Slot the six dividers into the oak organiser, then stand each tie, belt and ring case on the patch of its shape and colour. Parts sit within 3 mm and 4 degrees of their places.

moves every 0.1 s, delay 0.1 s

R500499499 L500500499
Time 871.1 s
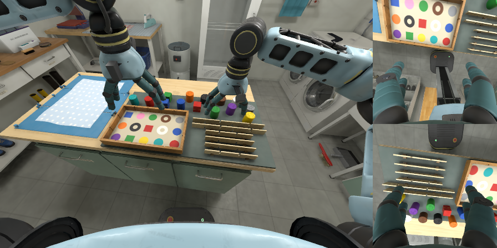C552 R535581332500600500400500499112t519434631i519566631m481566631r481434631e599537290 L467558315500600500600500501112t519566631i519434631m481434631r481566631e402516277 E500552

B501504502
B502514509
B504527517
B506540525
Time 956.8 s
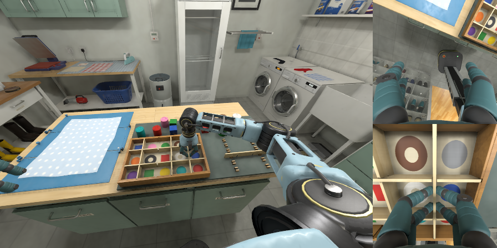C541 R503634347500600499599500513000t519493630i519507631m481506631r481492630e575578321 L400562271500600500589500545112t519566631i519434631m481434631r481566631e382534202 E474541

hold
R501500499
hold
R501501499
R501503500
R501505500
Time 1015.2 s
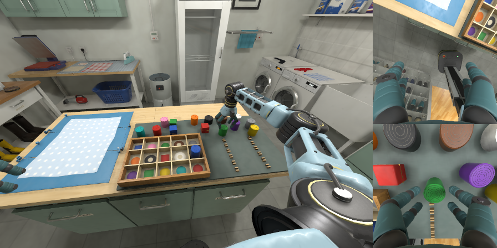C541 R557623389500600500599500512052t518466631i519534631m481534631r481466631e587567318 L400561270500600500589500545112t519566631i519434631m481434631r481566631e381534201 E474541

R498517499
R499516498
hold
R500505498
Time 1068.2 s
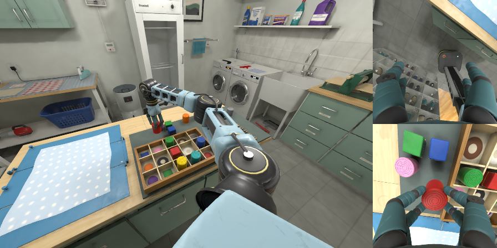C538 R459610390500600500561500421030t519477630i519523630m481524631r481475631e527561349 L393562212500600500553500585112t519566631i519434631m481434631r481566631e413535143 E443538

R570481468
R575489465
R577494464
R577498463
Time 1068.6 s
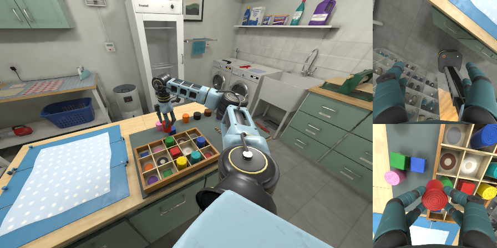C538 R479603381499600501561501421030t519477630i519523630m481524631r481475631e551558346 L393562212500600500553500585112t519566631i519434631m481434631r481566631e413535143 E443538

R577500463
R577501463t500507498m500486496r500514496
R577504464e564483447
R576508464e557486442
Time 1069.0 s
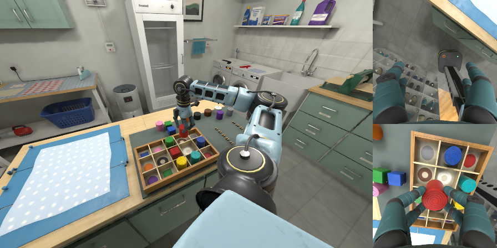C538 R503603371499600501561501421030t519477630i519523630m481524631r481475631e574552333 L393562212500600500553500585112t519566631i519434631m481434631r481566631e413535143 E443538

R570517466e550489440
R562526470e540492444
R548535476
R531542484
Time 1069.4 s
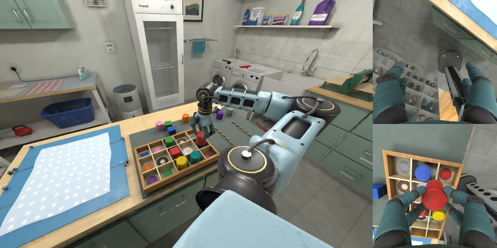C538 R524609361499600501561501421030t519477630i519523630m481524631r481475631e587549315 L393562212500600500553500585112t519566631i519434631m481434631r481566631e412535144 E443538

R517544491
R507541496
R503534498
R502526498
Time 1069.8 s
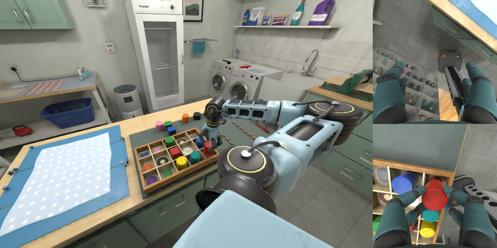C538 R530623359500600500561500421030t519477630i519523630m481524631r481475631e588548314 L393563212500600500553500585112t519566631i519434631m481434631r481566631e412535144 E443538

R501518498
hold
hold
Rt499503499i500493498m500491497r500510497
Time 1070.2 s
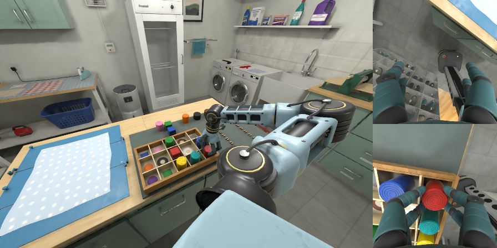C538 R530629358500600500561500421030t519477630i519523630m481524631r481475631e588548315 L393563212500600500553500585112t519566631i519434631m481434631r481566631e412535144 E443538

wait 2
Rt500505499i500490497m500489497r500513496
Rt500507499i500488497m500487497r500515496
Ri500488496m500486496
hold
Rt499506498m500487496r500514496
Rt499505499i500490497m500489497r500513497
Rt499504499i500491498m500490497r500512497
Rr500511497
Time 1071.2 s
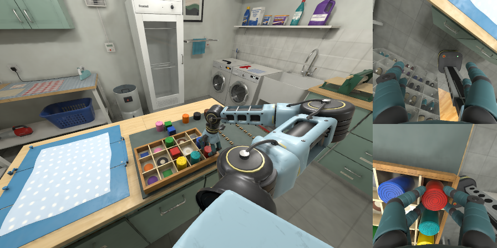C538 R530629358500600500561500421032t519476630i519524630m481525630r481474630e588548315 L393563212500600500553500585112t519566631i519434631m481434631r481566631e412535144 E443538

Rt500503499i500494498m500493498r500509498
Rt500501499i500498499m500497499r500503499
Rt500499500i500501500m500501500r500499500
R501499499t500497500i500503500m500503500r500497500
Rt500495500i500505500m500505500r500495500
Rt500486500i500514500m500513500r500487500
Ri500515500m500513500r500487500
Rt499491501i500510501m500509501r500492501
